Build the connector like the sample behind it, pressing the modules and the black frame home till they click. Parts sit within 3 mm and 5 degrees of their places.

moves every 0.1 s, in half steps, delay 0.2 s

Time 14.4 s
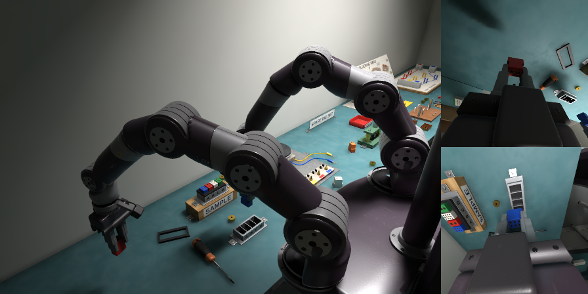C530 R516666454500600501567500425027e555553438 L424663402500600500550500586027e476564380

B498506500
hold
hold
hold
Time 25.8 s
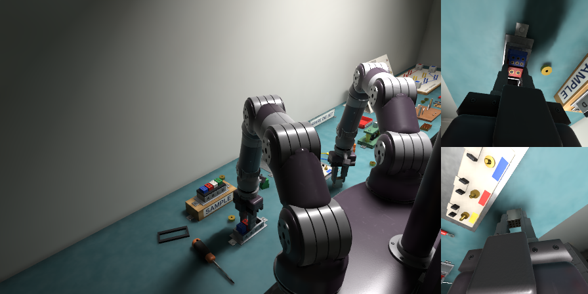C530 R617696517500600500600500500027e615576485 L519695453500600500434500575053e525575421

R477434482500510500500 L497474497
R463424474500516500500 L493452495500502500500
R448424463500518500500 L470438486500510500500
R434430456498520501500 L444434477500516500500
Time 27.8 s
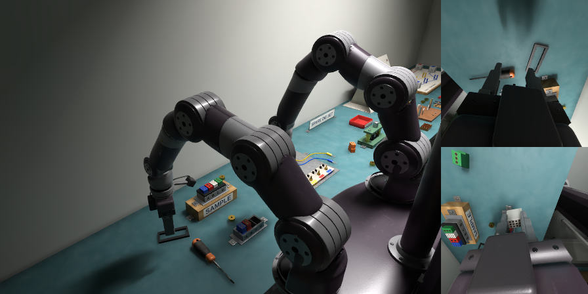C530 R539666468501600501578499438027e566549446 L455673432500600500473500596054e489565398

R433548457500518503500
R449552467500514503500
R468546477500510503500
R484532487500508503500
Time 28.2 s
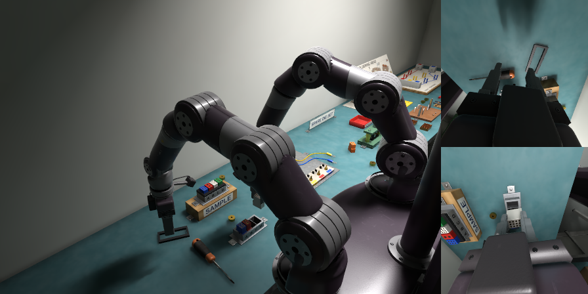C530 R525675460501600500570499429027e554558442 L455674431500600500473500596054e489565398

R496516495
R502506499
R502500499500500500500
hold
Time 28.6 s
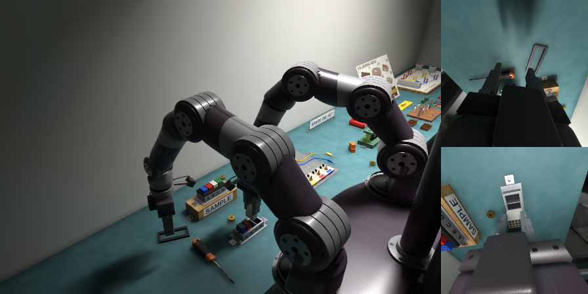C530 R522681457500600500567500425027e552562442 L455673431500600500473500596054e489565398

hold
R503498500
hold
R504498502
R504498502 L503496500
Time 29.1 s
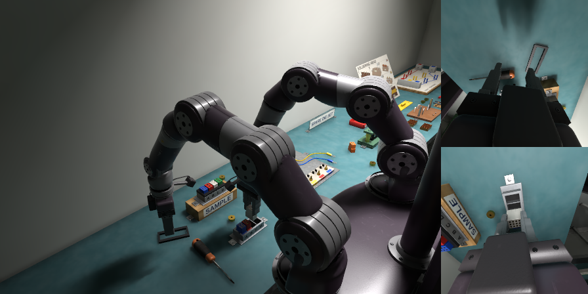C530 R522681457500600500567500425027e552562442 L455674431500600500473500596054e489565398

hold
L503498500
hold
hold
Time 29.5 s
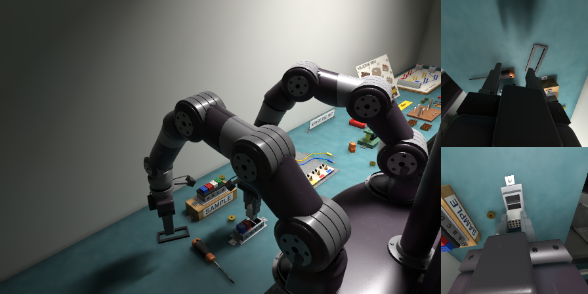C530 R522681458500600500567500425027e552562442 L455673432500600500473500596054e490565398

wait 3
R503504500
R502510499498500501500
R502522499
R502532499
R502530499
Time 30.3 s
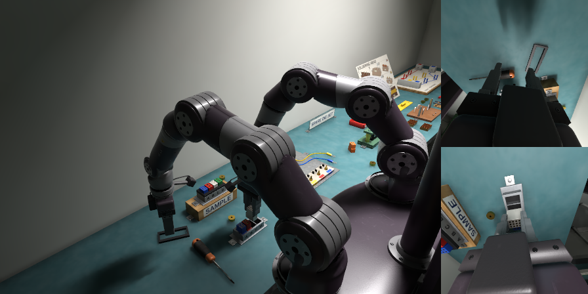C530 R522684458500600499567500425027e551565443 L455673432500600500473500596054e490565398

R502522499
R503518500
R504516499
R503510500
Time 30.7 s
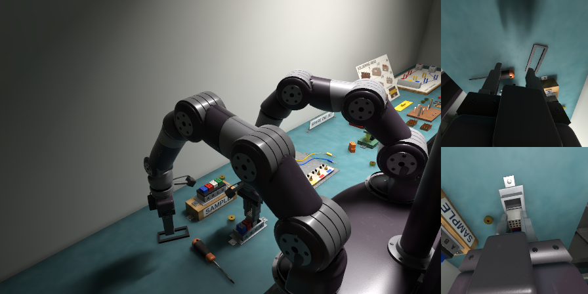C530 R522690458500600499567500425027e549569444 L455673432500600500473500596054e490565398

hold
L503498500
hold
R503504500
R503514500
R503524500
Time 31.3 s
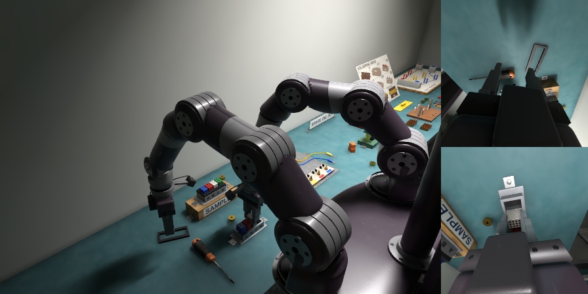C530 R522691458500600499567500425027e548571445 L455673432500600500473500596054e490565398

R503524500
R503524500
R503526500
R503526500
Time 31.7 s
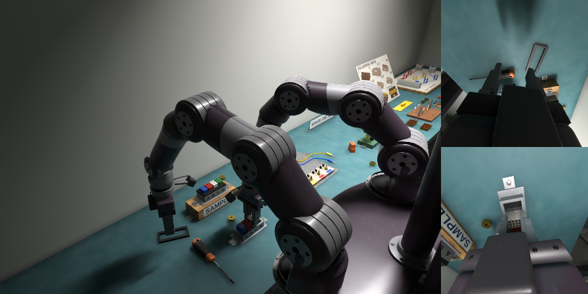C530 R522694458500600499567500425027e548573445 L456673431500600500473500596054e490565398

R503512500
R503500500
R503496500
hold
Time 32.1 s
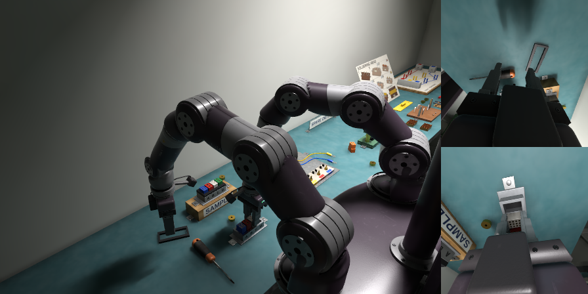C530 R522694458499600500567500425027e548573445 L455673432500600500473500596054e489565398

hold
hold
R503496500500500500527
hold
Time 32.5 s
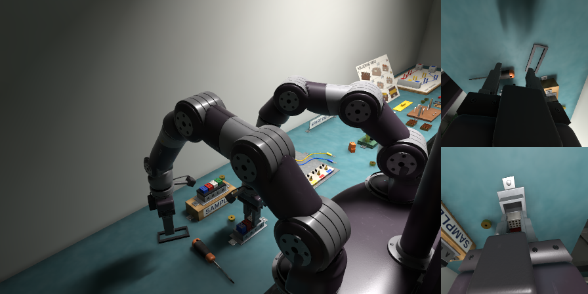C530 R522694458500600499567500425027e548573445 L455673432500600500473500596054e490565398

hold
R502500499
hold
hold
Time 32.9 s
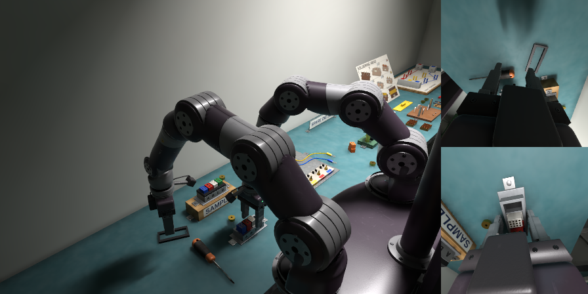C530 R522694458500600499567500425054e548573445 L455673432500600500473500596054e490565398

R503494500
R504476499
R504456502500498500500
R507444515500484500500
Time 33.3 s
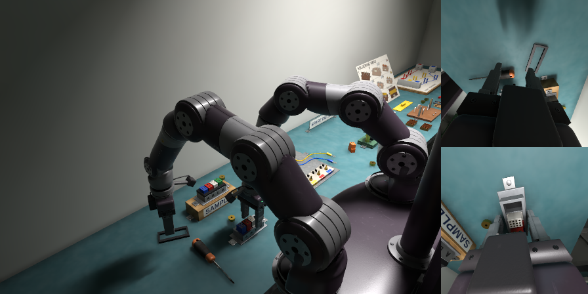C530 R522693458500600499567499425054e548571445 L455673432500600500473500596054e490565398

R510442531500470500500
R515450545500466500500
R518460556500466500500
R520470561500464500500
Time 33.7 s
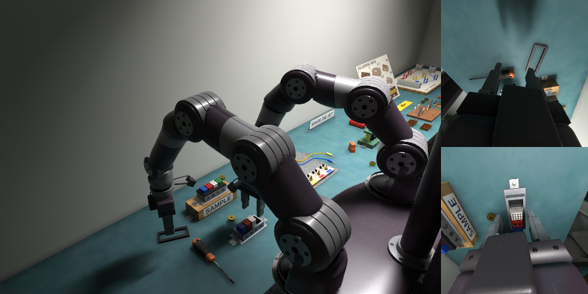C530 R523681462499600499577500436054e554562446 L455673432500600500473500596054e490565398

R521476563502464499500
R521482563502464499500
R521486566500464500500
R521492566500464500500
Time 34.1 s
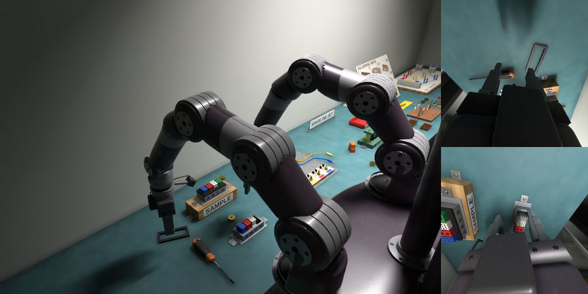C530 R527675476500600500591500459054e559560453 L455673432500600500473500596054e490565398

R521496566502466499500
R521498566502466499500
R521500566500464500500
R521506566501464502500
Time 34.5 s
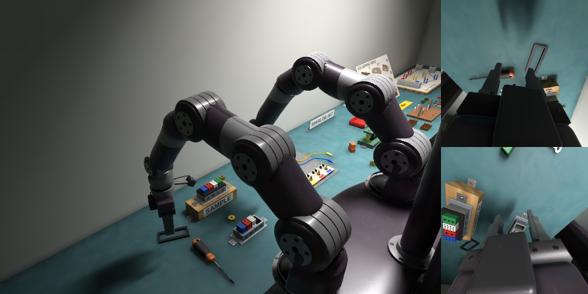C530 R532674493500600499599500489054e563562461 L455673432500600500473500596054e490565398

R521510566503466500500
R520514564502464499500
R519522560500464500500
R518530556501466502500
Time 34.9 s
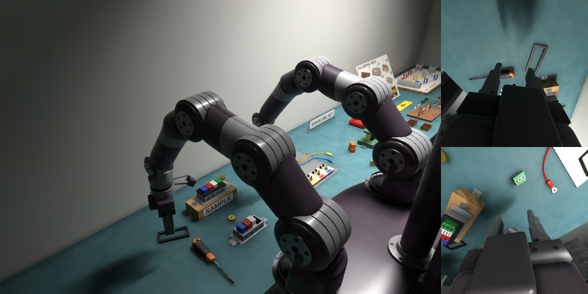C530 R536676506500600500599500513054e566569469 L455673432500600500473500596054e490565398

R517536548501468502500
R510532534503476500500
R506526516503482500500
R502514506
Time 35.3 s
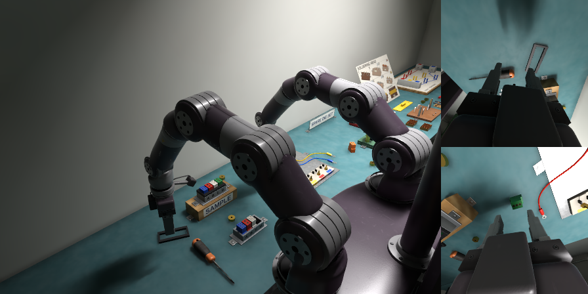C530 R540683518500600499593500537054e568578476 L455673432500600500473500596054e490564398

hold
hold
R500498497500500500500
hold
